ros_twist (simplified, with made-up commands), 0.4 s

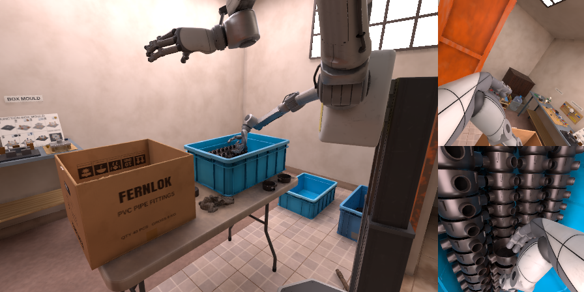R 727 -426 201, 67 65 -37, -51 4 -86, 51, tips 13 17 134, 25 84 135, 7 85 135, -11 43 71. L 539 377 706, 92 -14 -37, -19 -98 -9, 104, tips 9 10 133, 25 -112 135, 7 -113 135, -11 -113 131. Base. Camera 60 908 612, 48 -84 -26, -87 -50 -1

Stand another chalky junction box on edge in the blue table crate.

right_twist: {linear: {x: -0.193, y: -0.013, z: 0.201}, angular: {x: 0.23, y: 0.69, z: -0.70}}
right_gripper: {position: 0.051}
right_thumb: {thumb_x: 0.000, thumb_y: 0.000, thumb_z: 0.000}
right_index: {index_x: 0.000, index_y: 0.000, index_z: 0.000}
right_middle: {middle_x: 0.000, middle_y: 0.000, middle_z: 0.000}
right_ring: {ring_x: 0.000, ring_y: 0.000, ring_z: 0.000}
left_twist: {linear: {x: -0.002, y: -0.002, z: 0.001}, angular: {x: 0.00, y: 0.00, z: 0.00}}
left_gripper: {position: 0.104}
left_thumb: {thumb_x: 0.000, thumb_y: 0.000, thumb_z: 0.000}
left_index: {index_x: 0.000, index_y: 0.000, index_z: 0.000}
left_middle: {middle_x: 0.000, middle_y: 0.000, middle_z: 0.000}
left_ring: {ring_x: 0.000, ring_y: 0.000, ring_z: 0.000}
cmd_vel: {linear: {x: 0.000, y: 0.000}, angular: {z: 0.000}}
